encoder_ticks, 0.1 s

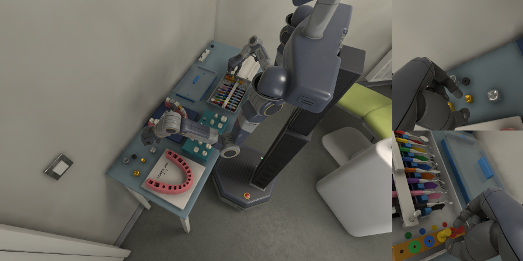R joints 30 2 15 99 40 -100 -83, 353 -311 57, 2 3 -100, 71 71 4, 9, tips 15 30 124, 15 64 125, 6 45 70, -10 41 63, -22 40 58. L joints 45 24 -13 101 15 -88 -12, 475 415 174, 0 0 -100, -97 -26 0, 8, tips 15 -31 124, 15 -63 125, 6 -44 75, -10 -40 66, -21 -39 60. Torso joints 711. Base. Camera 72 751 1025, 25 -48 -84, -88 -47 0
2393,2071,2223,3180,2498,914,1102,9,15,30,124,15,64,125,6,45,70,-10,41,63,-22,40,58,2559,2320,1896,3193,2217,1051,1914,8,15,-31,124,15,-63,125,6,-44,75,-10,-40,66,-21,-39,60,711,0,0,2048

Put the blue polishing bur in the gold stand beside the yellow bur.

2387,2112,2219,3185,2487,893,1152,10,15,30,124,15,63,125,6,45,72,-10,41,65,-21,40,59,2558,2320,1896,3192,2217,1051,1914,8,15,-30,125,15,-64,126,6,-44,75,-10,-40,66,-21,-39,60,711,0,0,2048
